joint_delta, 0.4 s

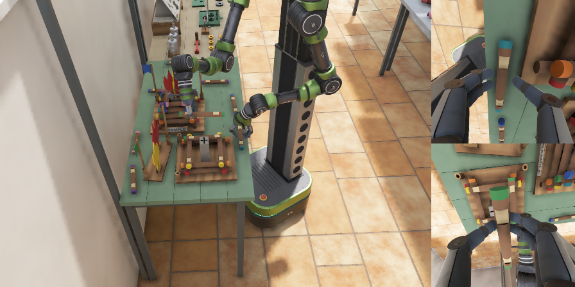R joints -26 29 95 23 -93 157, 557 74 1112, -12 1 -99, -51 -86 5, 18, tips 0 -18 144, 12 17 146, -12 17 146. L joints -17 -30 118 19 -48 160, 311 108 874, -2 -11 -99, 85 -52 4, 30, tips 0 25 145, 12 -23 146, -12 -23 147. Torso joints 748. Base. Camera 1108 1252 2203, -35 -62 -71, -85 52 -4

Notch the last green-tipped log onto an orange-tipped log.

R459559257494689454485t500520491i500482492m500482492 L500500500501500500499t500500500i500500500m500501500 B500500500
